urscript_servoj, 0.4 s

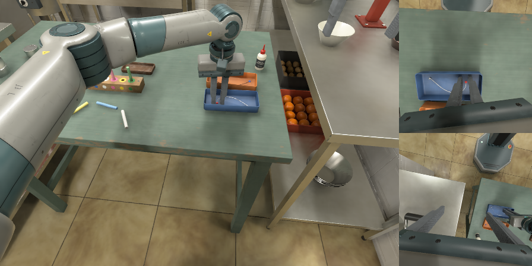R joints 124 42 -109 82 -67 98 -142, 645 -326 287, 0 0 -100, 0 100 0, 128. L joints 87 7 -91 69 -92 88 -110, 690 -26 17, 0 0 -100, -13 99 0, 17. Torso joints 648. Camera 134 3 519, 64 4 -77, 6 -100 0
servoj([2.1557, 0.7345, -1.9014, 1.4354, -1.1621, 1.7030, -2.4843]) # right
rq_move(0) # right
servoj([1.5209, 0.1187, -1.5813, 1.2015, -1.6144, 1.5347, -1.9255]) # left
rq_move(221) # left
set_torso([0.648])

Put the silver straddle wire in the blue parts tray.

servoj([1.5277, 0.1184, -1.5780, 1.2010, -1.6091, 1.5419, -1.9259]) # left
